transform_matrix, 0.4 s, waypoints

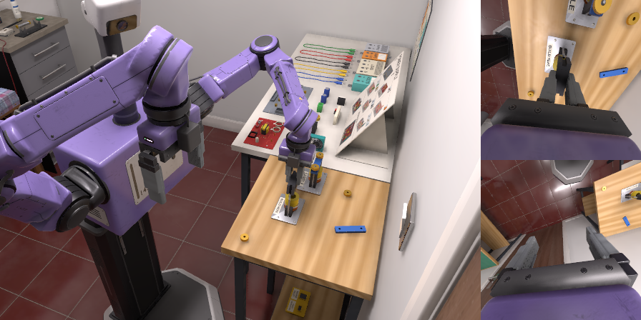R 378 -194 491, 0 0 -100, 0 100 0, 94. L 407 269 139, 0 0 -100, 99 17 0, 22. Base. Camera 729 -564 941, -40 66 -64, 85 52 0
right matrix: -1.000 -0.001 0.001 0.378 -0.001 1.000 0.001 -0.194 -0.001 0.001 -1.000 0.491; gripper: 0.094
left matrix: -0.172 0.985 -0.002 0.407 0.985 0.172 0.001 0.269 0.001 -0.001 -1.000 0.139; gripper: 0.022
base: 0.000 0.000 0.000

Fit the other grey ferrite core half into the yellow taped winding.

right matrix: -1.000 -0.001 0.001 0.377 -0.001 1.000 0.000 -0.194 -0.001 0.000 -1.000 0.491
left matrix: -0.172 0.985 -0.001 0.407 0.985 0.172 0.001 0.269 0.002 -0.001 -1.000 0.128; gripper: 0.000
